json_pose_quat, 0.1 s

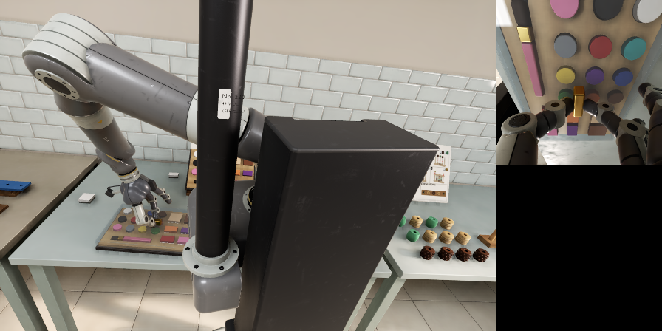R 387 295 64, -3 -31 -95, 97 -23 5, 10, tips 0 -19 175, 30 94 177, 0 15 178, -30 95 176. Base. Camera -347 206 689, 84 -27 -48, -24 -96 11
{"arm": {"position": [0.387, 0.295, 0.064], "rotation": [0.115, 0.778, 0.609, -0.109], "gripper": 0.010, "thumb": [0.000, -0.019, 0.175], "index": [0.030, 0.094, 0.177], "middle": [0.000, 0.015, 0.178], "ring": [-0.030, 0.095, 0.176]}, "base": [0.000, 0.000, 0.000]}

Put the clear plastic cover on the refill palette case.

{"arm": {"position": [0.387, 0.296, 0.064], "rotation": [0.115, 0.779, 0.607, -0.109], "gripper": 0.000, "thumb": [0.000, -0.010, 0.172], "middle": [0.000, -0.001, 0.172]}}
